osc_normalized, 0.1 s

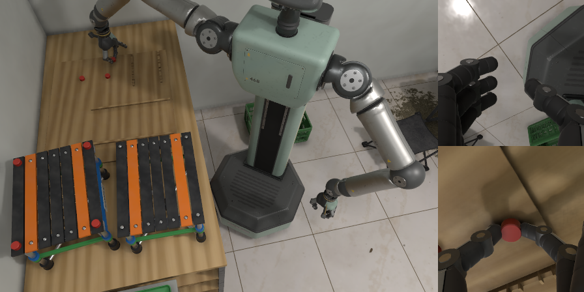R 9 -838 865, 0 0 -100, -99 -13 0, 16, tips 0 -18 144, 23 88 141, 0 16 146, -23 94 136. L 154 354 534, 0 0 -100, 0 -100 0, 30, tips 0 25 145, 23 -23 146, 0 -23 146, -23 -23 146. Base. Camera 919 194 2050, -48 -24 -84, -44 90 0

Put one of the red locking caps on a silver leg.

[0.000, 0.000, 0.000, 0.000, 0.000, 0.000, 0.98, 0.000, 0.000, 0.000, 0.000, 0.000, 0.000, 0.000, 0.000, 0.000, 0.000, -0.006, 0.008, 0.000, 0.000, 0.000, 0.000, 0.000, 0.000, 0.52, 0.000, 0.000, 0.000, 0.000, 0.000, 0.000, 0.000, 0.000, 0.000, 0.000, 0.000, 0.000, 0.000, 0.000, 0.000]
